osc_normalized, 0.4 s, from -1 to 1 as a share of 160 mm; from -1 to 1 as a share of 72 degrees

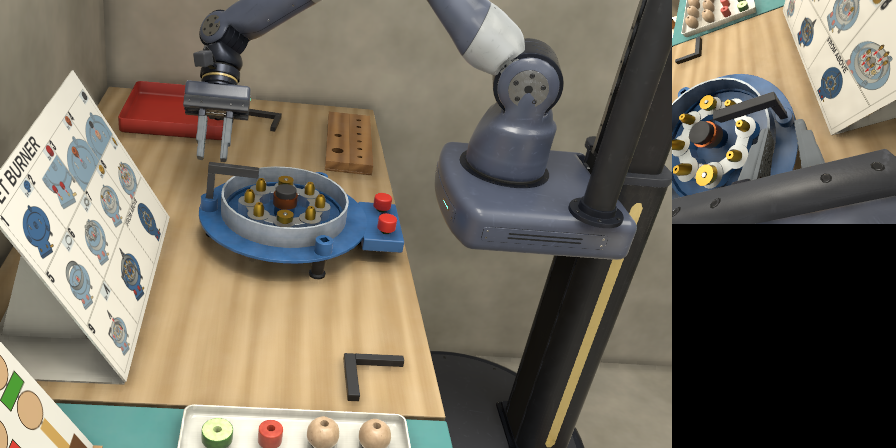R 588 42 133, 1 70 -72, 100 0 1, 28. Base. Camera 486 1201 701, -9 -86 -51, -99 4 11

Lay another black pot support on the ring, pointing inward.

[0.060, -0.616, -0.080, -0.076, -0.029, -0.018, 0.49, 0.000, 0.000, 0.000]
